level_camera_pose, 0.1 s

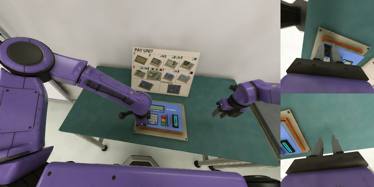R 415 518 236, 0 100 0, 99 0 -15, 30. L 3 569 217, 0 100 0, -3 0 100, 22. Base. Camera 634, 0 81 59, 100 0 0
R604630309500600500599500485030 L501642304500600500497500600022 B500500500

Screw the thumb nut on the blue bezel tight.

R604629309 L501642306500600500558500581000
